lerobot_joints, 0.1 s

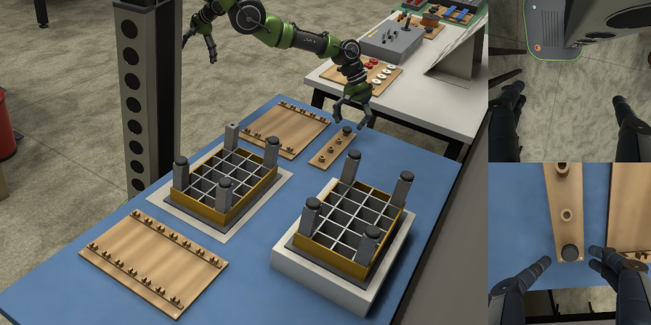R joints -32 29 48 -33 -50 -123, 610 51 62, 0 0 -100, -98 17 1, 56, tips 0 -37 146, 12 36 147, -12 36 147. L joints 3 -62 122 -4 -106 -5, -48 224 78, -10 0 -99, -99 5 10, 126, tips 0 75 145, 12 -74 147, -12 -74 147. Torso joints 788. Base. Camera 719 -1307 822, -26 76 -60, 92 39 9
{"right_j1.pos": -31.6, "right_j2.pos": 29.0, "right_j3.pos": 48.4, "right_j4.pos": -33.2, "right_j5.pos": -50.5, "right_j6.pos": -123.1, "right_grip.pos": 44, "right_thumb_x.pos": 0.0, "right_thumb_y.pos": -36.6, "right_thumb_z.pos": 145.6, "right_index_x.pos": 11.5, "right_index_y.pos": 36.2, "right_index_z.pos": 146.9, "right_middle_x.pos": -11.5, "right_middle_y.pos": 36.3, "right_middle_z.pos": 146.8, "left_j1.pos": 2.6, "left_j2.pos": -61.9, "left_j3.pos": 121.8, "left_j4.pos": -4.1, "left_j5.pos": -105.7, "left_j6.pos": -5.2, "left_grip.pos": 100, "left_thumb_x.pos": 0.0, "left_thumb_y.pos": 75.2, "left_thumb_z.pos": 145.4, "left_index_x.pos": 11.5, "left_index_y.pos": -74.1, "left_index_z.pos": 146.5, "left_middle_x.pos": -11.5, "left_middle_y.pos": -74.1, "left_middle_z.pos": 146.5, "t1.pos": 787.7, "forward.pos": 0.0, "left.pos": 0.0, "turn_left.pos": 0.0}

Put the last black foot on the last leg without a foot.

{"right_j1.pos": -31.6, "right_j2.pos": 29.3, "right_j3.pos": 47.4, "right_j4.pos": -33.5, "right_j5.pos": -49.8, "right_j6.pos": -122.5, "right_grip.pos": 43, "right_thumb_x.pos": 0.0, "right_thumb_y.pos": -34.2, "right_thumb_z.pos": 145.6, "right_index_x.pos": 11.5, "right_index_y.pos": 33.7, "right_index_z.pos": 146.9, "right_middle_x.pos": -11.5, "right_middle_y.pos": 33.8, "right_middle_z.pos": 146.9, "left_j1.pos": 2.6, "left_j2.pos": -61.9, "left_j3.pos": 121.8, "left_j4.pos": -4.1, "left_j5.pos": -105.7, "left_j6.pos": -5.2, "left_grip.pos": 100, "left_thumb_x.pos": 0.0, "left_thumb_y.pos": 75.2, "left_thumb_z.pos": 145.4, "left_index_x.pos": 11.5, "left_index_y.pos": -74.1, "left_index_z.pos": 146.5, "left_middle_x.pos": -11.5, "left_middle_y.pos": -74.1, "left_middle_z.pos": 146.5, "t1.pos": 787.7, "forward.pos": 0.1, "left.pos": -0.1, "turn_left.pos": 0.0}
